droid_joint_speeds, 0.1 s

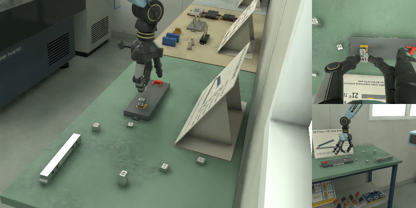R joints -9 56 13 89 -18 37 -36, 765 222 118, 0 0 -100, 39 92 0, 17, tips 0 -21 175, 30 103 173, 0 20 177, -30 109 170. Torso joints 717. Base. Camera 689 -922 709, 10 86 -51, 99 -7 8

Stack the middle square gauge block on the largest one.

[-0.02, 0.16, -0.03, -0.07, -0.02, -0.09, 0.01, 0.99, 0.000, 0.000, 0.000, 0.000, 0.000, 0.000, 0.000, 0.000, 0.000, 0.000, 0.000, 0.000, 0.001, 0.000, 0.000, 0.00]
